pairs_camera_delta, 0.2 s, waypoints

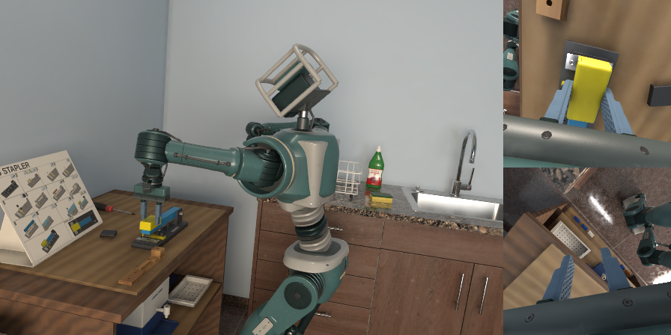R -8 43 1874, -10 98 18, 73 20 -65, 37. L -340 178 1469, -9 98 19, -97 -13 20, 38. Base. Camera 577, 9 -98 -19

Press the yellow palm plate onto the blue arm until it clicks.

R: position x=+0 y=+0 z=+0 | L: position x=+1 y=+3 z=+1 rotation rx=+0.7 ry=+0.1 rz=-0.1 grip=+15 | base forward=+0 left=+0 turn_left=+0.0
